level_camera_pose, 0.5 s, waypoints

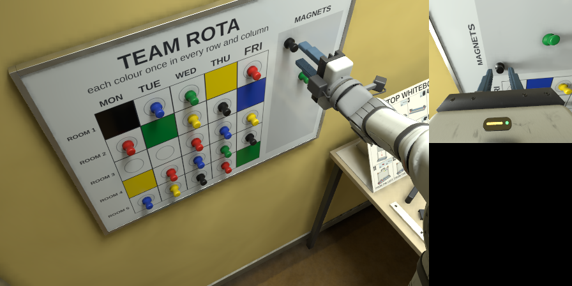R 174 537 674, -45 1 89, 0 100 -1, 35. Camera 1880, -3 78 63, 100 4 0
R544634418455501589500600499035

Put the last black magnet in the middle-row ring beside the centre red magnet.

R540633423454500589500600500000
